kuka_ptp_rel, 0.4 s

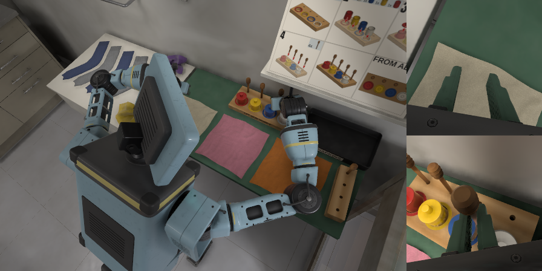R joints 113 49 -63 89 80 -61 2, 699 -250 938, 61 42 -68, 57 -82 0, 9. L joints 130 41 -85 112 71 -93 82, 565 184 898, 42 9 -90, 21 -98 0, 34. Torso joints 287. Base. Camera 22 -441 1813, 35 38 -85, 54 -83 -15

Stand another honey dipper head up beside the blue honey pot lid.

R: PTP_REL {A1 -0.69, A2 -7.84, A3 -0.79, A4 -10.02, A5 -2.03, A6 2.35, A7 -3.26}
R: GRIP(5.3)
